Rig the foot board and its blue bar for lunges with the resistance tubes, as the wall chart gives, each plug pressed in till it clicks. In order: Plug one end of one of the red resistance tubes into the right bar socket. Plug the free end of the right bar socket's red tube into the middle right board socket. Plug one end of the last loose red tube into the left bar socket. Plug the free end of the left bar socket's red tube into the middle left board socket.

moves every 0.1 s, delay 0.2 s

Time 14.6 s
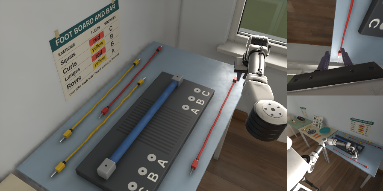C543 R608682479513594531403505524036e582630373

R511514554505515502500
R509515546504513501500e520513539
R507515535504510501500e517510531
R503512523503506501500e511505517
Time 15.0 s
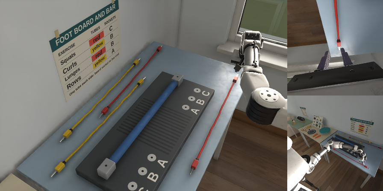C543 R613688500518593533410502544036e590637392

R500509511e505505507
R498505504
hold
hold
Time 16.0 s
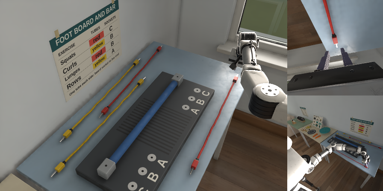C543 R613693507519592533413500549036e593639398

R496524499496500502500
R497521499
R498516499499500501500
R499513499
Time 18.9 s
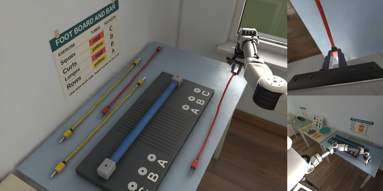C543 R606694505503598517419492558017e600632406

R477491496490508515500
R477492496489508516500
R477491497489508516500
R477492497490508516500
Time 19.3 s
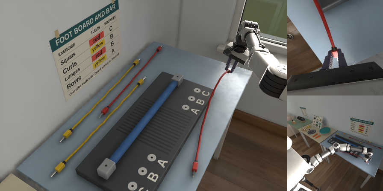C543 R597690504484599504428486568017e606627412

R476491497490508515500
R477491497490508515500
R477491496490508515500
R476492496490509516500
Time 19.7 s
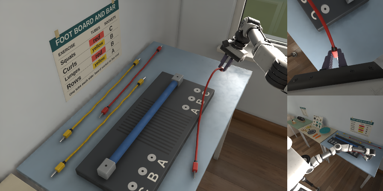C543 R588687502463593493440482578017e612625417

R473490496489509516500
R469488496489508515500e510496506
R463486495490508515500e506495504
R458484494490508515500
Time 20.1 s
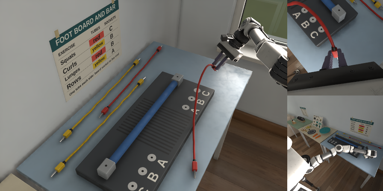C543 R577683500443581486454483587017e616624420

R454484493490508515500
R453483493490508515500
R452483493490509516500
R453483493490509516500
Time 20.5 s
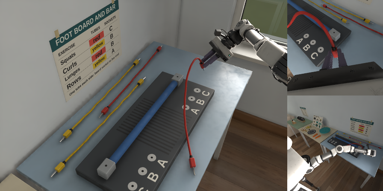C543 R562678498429568483465487593017e616624420

R456486494490508514500
R462490494491507512500
R472497496494505510500
R481502497496504507500e493511497
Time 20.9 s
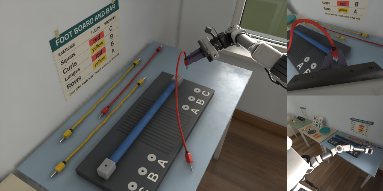C543 R541671495413547484480496598017e613626419

R491505499e494512497
R496505499
hold
hold
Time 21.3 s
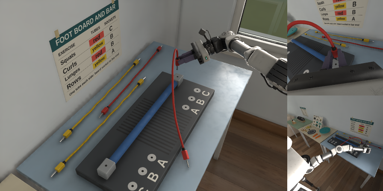C543 R534672494409539486484500599017e611630417

hold
hold
hold
R502503498500500501500
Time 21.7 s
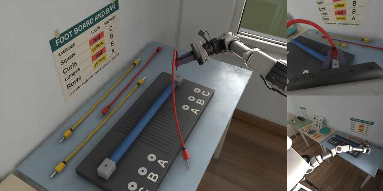C543 R534672494409539486485500599017e611630417

R503506496499500502500
R504510494499500503500
R504512493499500503500
R503512493
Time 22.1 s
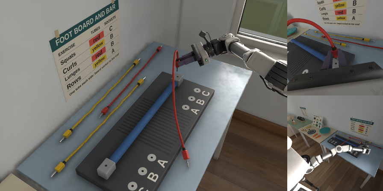C543 R535674493408537486485500599017e610630416

R501511496
R499510498
R499509499
R499507500
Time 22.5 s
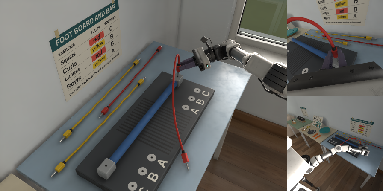C543 R536678491408535486485500599017e609632415

R500505500500500501500
hold
hold
hold
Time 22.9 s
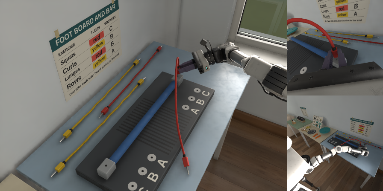C543 R536681491407535485485500599017e609633415

hold
hold
hold
hold
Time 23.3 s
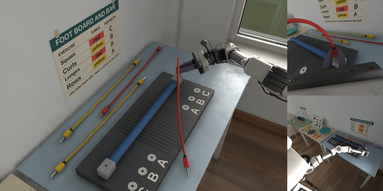C543 R536681491407535486485500599017e609633415

R499504500
R499508500
R499512500
R499516500
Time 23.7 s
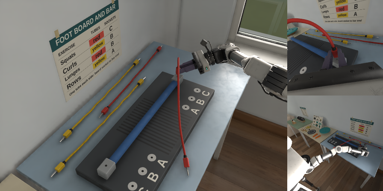C543 R536681491407535486485500599017e609634416

R499517500
R499521500
R499522500
R499518500
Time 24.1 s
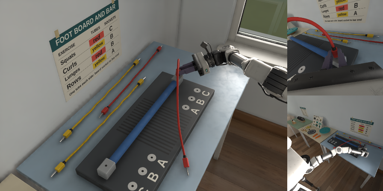C543 R536685491407533486485500599017e610637416

R499517500
hold
hold
hold
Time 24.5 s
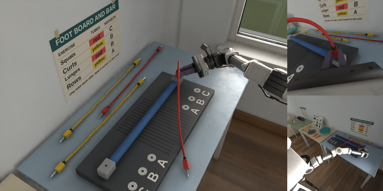C543 R536686491406532485485500599017e611638417

hold
hold
hold
R498513500
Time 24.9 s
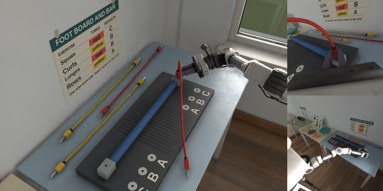C543 R536686491406532485485500599017e611638417

R498508500
R499503500
R499498500
R499497500
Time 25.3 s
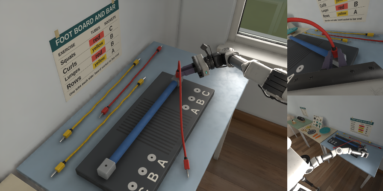C543 R536686491407533485484500599017e610637416

hold
hold
hold
hold
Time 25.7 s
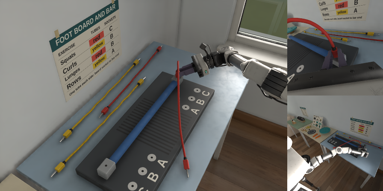C543 R536686491407535485485500599017e609637416

R500497500500500500519
hold
hold
hold
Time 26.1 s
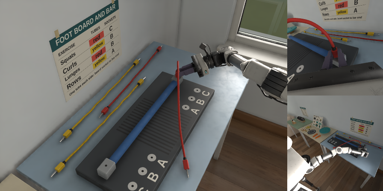C543 R536686491408535485485501599017e610636416

hold
R504501500
R512497501e500492501
R521492503e502487502
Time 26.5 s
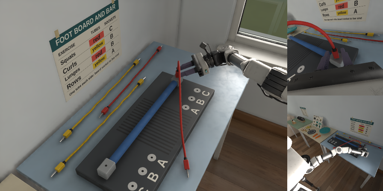C543 R536685491407535485485500599036e609636416

R530489505
R531489505
R525491504
R515495502
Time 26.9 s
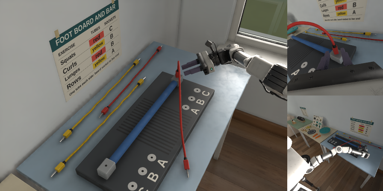C543 R546681492407535486485500599036e610630416

hold
hold
R500500499501500500500
R500500494502498499500
